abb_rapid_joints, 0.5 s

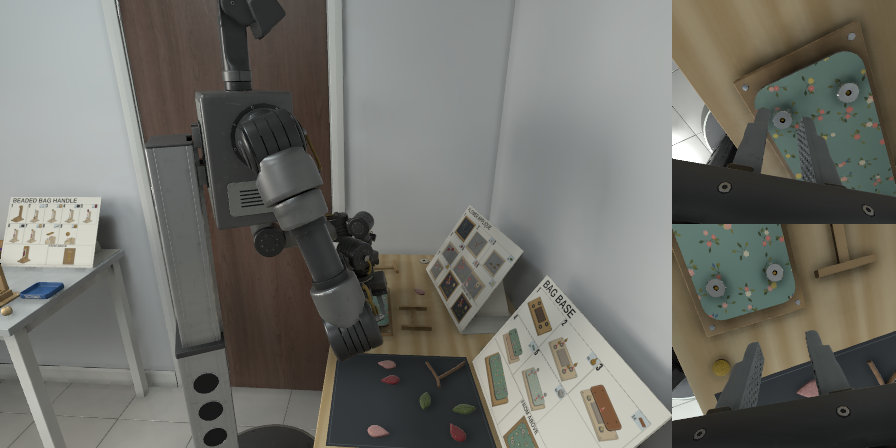R joints 16 22 -79 118 62 -93 135, 349 -107 100, 31 8 -95, 86 -45 25, 40. L joints 3 -7 -8 97 -32 -103 -114, 416 133 62, 1 1 -100, 45 -89 0, 27. Torso joints 923. Base. Camera -65 -976 714, 31 89 -34, 94 -34 -2
T_ROB_R: MoveAbsJ [15.9,22.4,-79.1,118.3,62.2,-92.9,134.9], vmax, fine, tool0;
T_ROB_R: g_MoveTo 40.1;
T_ROB_L: MoveAbsJ [3.4,-6.8,-7.6,97.3,-32.0,-102.7,-114.0], vmax, fine, tool0;
T_ROB_L: g_MoveTo 27.0;
Set_torso [923.4];
Set_base [0.0,0.0,0.0];

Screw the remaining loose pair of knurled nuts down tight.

T_ROB_R: MoveAbsJ [15.8,22.4,-79.0,118.3,62.2,-92.8,134.7], vmax, fine, tool0;
T_ROB_L: MoveAbsJ [9.2,4.9,-20.2,98.8,-24.4,-94.3,-88.2], vmax, fine, tool0;
T_ROB_L: g_MoveTo 36.1;
Set_base [0.1,0.0,0.0];
